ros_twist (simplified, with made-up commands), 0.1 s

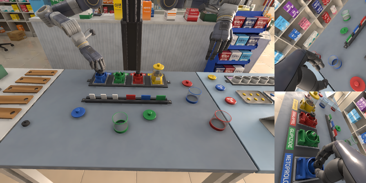R 355 -172 72, -1 0 -100, 51 86 0, 15, tips 12 32 123, 24 63 125, 6 63 124, -10 41 57, -22 41 53. L 424 373 203, 0 0 -100, -93 36 0, 29, tips 15 -25 125, 23 -69 126, 6 -69 125, -10 -40 66, -21 -39 60. Base. Camera 982 36 445, -77 1 -64, 0 100 2

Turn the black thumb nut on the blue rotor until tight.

right_twist: {linear: {x: -0.009, y: 0.001, z: -0.002}, angular: {x: -0.03, y: 0.00, z: -1.64}}
right_gripper: {position: 0.000}
right_thumb: {thumb_x: 0.000, thumb_y: 0.000, thumb_z: 0.000}
right_index: {index_x: 0.000, index_y: 0.000, index_z: 0.000}
right_middle: {middle_x: 0.000, middle_y: 0.000, middle_z: 0.000}
right_ring: {ring_x: 0.000, ring_y: 0.000, ring_z: 0.000}
right_little: {little_x: 0.000, little_y: 0.000, little_z: 0.000}
left_twist: {linear: {x: 0.000, y: 0.000, z: 0.000}, angular: {x: 0.00, y: 0.00, z: 0.00}}
left_gripper: {position: 0.029}
left_thumb: {thumb_x: 0.000, thumb_y: 0.000, thumb_z: 0.000}
left_index: {index_x: 0.000, index_y: 0.000, index_z: 0.000}
left_middle: {middle_x: 0.000, middle_y: 0.000, middle_z: 0.000}
left_ring: {ring_x: 0.000, ring_y: 0.000, ring_z: 0.000}
left_little: {little_x: 0.000, little_y: 0.000, little_z: 0.000}
cmd_vel: {linear: {x: 0.000, y: 0.000}, angular: {z: 0.00}}
